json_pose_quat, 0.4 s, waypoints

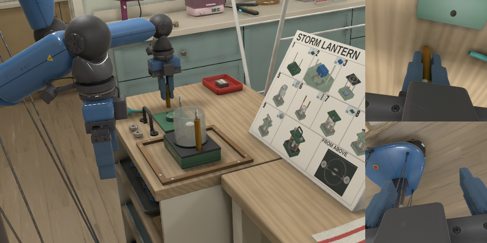R 312 -334 160, 1 0 -100, 0 -100 0, 94. L 451 287 43, 0 0 -100, -97 -25 0, 14. Base. Camera 404 -1068 539, 6 91 -40, 99 -10 -8
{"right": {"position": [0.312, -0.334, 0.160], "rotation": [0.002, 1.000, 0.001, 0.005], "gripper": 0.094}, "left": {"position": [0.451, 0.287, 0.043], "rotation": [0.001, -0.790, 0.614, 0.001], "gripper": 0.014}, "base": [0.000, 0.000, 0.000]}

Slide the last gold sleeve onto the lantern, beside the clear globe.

{"left": {"position": [0.451, 0.283, 0.090], "gripper": 0.000}}
